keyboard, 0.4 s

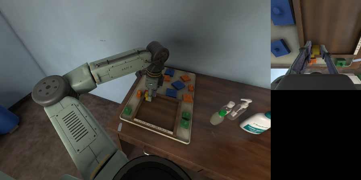R 82 465 398, 0 100 0, -38 0 -93, 28. Base. Camera 517, 0 73 69, 100 0 0

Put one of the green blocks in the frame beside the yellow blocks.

> d7 r15 s4 q1
